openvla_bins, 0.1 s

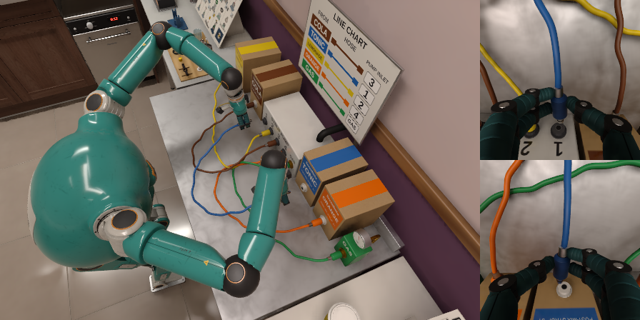R 134 117 1010, 18 47 86, -41 -76 50, 14, tips 0 -14 144, 12 16 145, -12 17 147. L 10 -151 1188, 16 50 85, -33 -79 52, 13, tips 0 15 144, 12 -14 145, -12 -16 147. Base. Camera 995, 0 -55 -83

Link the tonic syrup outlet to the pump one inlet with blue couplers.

134 129 136 129 125 124 0 128 128 128 128 129 128 128 128 128 133 130 134 128 130 130 0 128 128 128 128 128 128 128 128 128 128 128 128
